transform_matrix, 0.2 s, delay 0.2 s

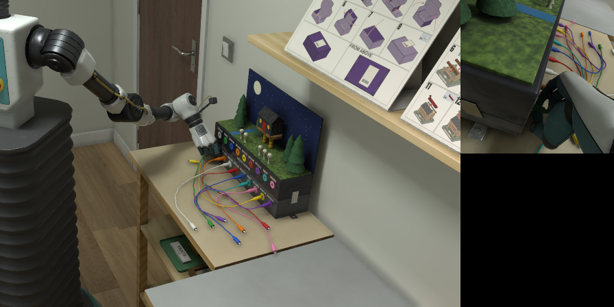R 457 -545 25, 23 -30 -92, -79 -61 0, 0, tips 15 37 105, 19 56 108, 7 45 63, -10 43 56, -22 42 51. Base. Camera -1418 -956 1067, 87 16 -47, 23 -97 8
matrix: 0.565 -0.791 0.233 0.457 -0.732 -0.611 -0.301 -0.545 0.381 -0.001 -0.925 0.025; gripper: 0.000; thumb: 0.015 0.037 0.105; index: 0.019 0.056 0.108; middle: 0.007 0.045 0.063; ring: -0.010 0.043 0.056; little: -0.022 0.042 0.051
base: 0.000 0.000 0.000

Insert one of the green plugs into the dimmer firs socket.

matrix: 0.563 -0.792 0.237 0.458 -0.729 -0.611 -0.308 -0.547 0.389 0.000 -0.921 0.027; thumb: 0.023 0.064 0.084; index: 0.026 0.029 0.086; little: -0.021 0.042 0.051
